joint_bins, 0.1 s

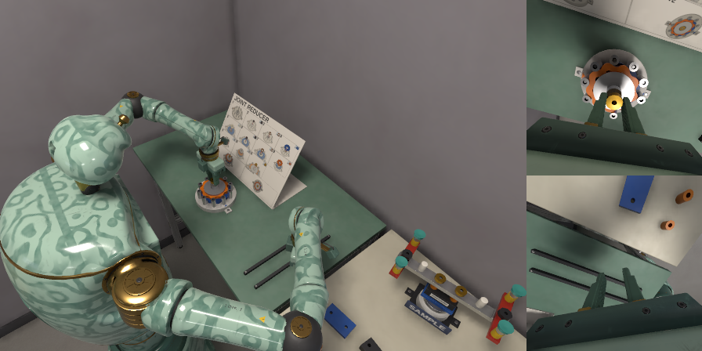R joints 91 56 -91 106 -127 104 72, 468 -281 115, 0 0 -100, -81 -59 0, 30. L joints 96 45 -100 110 115 -97 101, 448 194 101, 0 0 -100, 10 -100 0, 26. Torso joints 338. Base. Camera 81 -624 1002, 42 57 -71, 80 -60 0

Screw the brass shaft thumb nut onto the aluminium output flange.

128 128 128 128 128 128 128 69 127 128 128 127 127 128 127 0 128 128 128 128
